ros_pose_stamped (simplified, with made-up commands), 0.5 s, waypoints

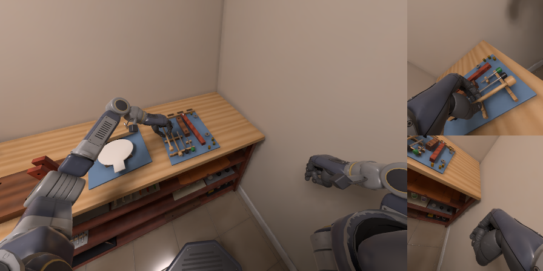R 304 -390 132, -1 0 -100, 100 1 -1, 0, tips 21 44 80, 17 48 124, 6 44 75, -10 40 66, -22 38 59. L 605 139 90, 5 -13 -99, -35 93 -14, 4, tips 15 -38 124, 24 -56 125, 6 -57 125, -9 -41 57, -21 -41 52. Base. Camera 114 -8 573, 70 -6 -72, -9 -100 0
right_pose: {position: {x: 0.3036, y: -0.3903, z: 0.1324}, orientation: {x: -0.705, y: -0.709, z: 0.003, w: 0.002}}
right_gripper: {position: 0.0000}
right_thumb: {thumb_x: 0.0210, thumb_y: 0.0443, thumb_z: 0.0804}
right_index: {index_x: 0.0172, index_y: 0.0478, index_z: 0.1245}
right_middle: {middle_x: 0.0060, middle_y: 0.0436, middle_z: 0.0746}
right_ring: {ring_x: -0.0101, ring_y: 0.0405, ring_z: 0.0663}
right_little: {little_x: -0.0220, little_y: 0.0385, little_z: 0.0595}
left_pose: {position: {x: 0.6051, y: 0.1387, z: 0.0901}, orientation: {x: -0.178, y: 0.982, z: -0.068, w: 0.011}}
left_gripper: {position: 0.0036}
left_thumb: {thumb_x: 0.0153, thumb_y: -0.0378, thumb_z: 0.1241}
left_index: {index_x: 0.0238, index_y: -0.0563, index_z: 0.1255}
left_middle: {middle_x: 0.0059, middle_y: -0.0566, middle_z: 0.1251}
left_ring: {ring_x: -0.0094, ring_y: -0.0410, ring_z: 0.0570}
left_little: {little_x: -0.0214, little_y: -0.0407, little_z: 0.0521}
base: {forward: 0.0000, left: 0.0000, turn_left: 0.000}

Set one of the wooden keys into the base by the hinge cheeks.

right_pose: {position: {x: 0.3035, y: -0.3902, z: 0.1325}, orientation: {x: -0.705, y: -0.709, z: 0.003, w: 0.001}}
right_thumb: {thumb_x: 0.0210, thumb_y: 0.0438, thumb_z: 0.0805}
right_index: {index_x: 0.0169, index_y: 0.0475, index_z: 0.1248}
right_middle: {middle_x: 0.0058, middle_y: 0.0439, middle_z: 0.0738}
right_ring: {ring_x: -0.0102, ring_y: 0.0399, ring_z: 0.0668}
right_little: {little_x: -0.0220, little_y: 0.0385, little_z: 0.0594}
left_pose: {position: {x: 0.6052, y: 0.1377, z: 0.1813}, orientation: {x: -0.177, y: 0.982, z: -0.067, w: 0.011}}
left_gripper: {position: 0.0000}
left_thumb: {thumb_x: 0.0163, thumb_y: -0.0476, thumb_z: 0.1209}
left_index: {index_x: 0.0227, index_y: -0.0507, index_z: 0.1235}
left_middle: {middle_x: 0.0056, middle_y: -0.0520, middle_z: 0.1232}
left_ring: {ring_x: -0.0103, ring_y: -0.0427, ring_z: 0.0560}
left_little: {little_x: -0.0212, little_y: -0.0411, little_z: 0.0517}
base: {forward: -0.0001, left: -0.0001, turn_left: 0.001}
